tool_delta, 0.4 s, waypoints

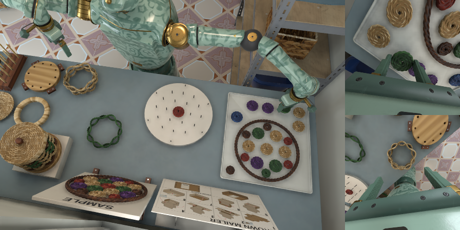R -497 860 701, 0 100 -1, -75 0 66, 110. L 530 1091 514, 0 100 0, -93 0 -35, 57. Base. Camera 1140, -1 92 40, 100 1 0

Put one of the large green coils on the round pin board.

R500500500 L476573468500500532492 B500500500
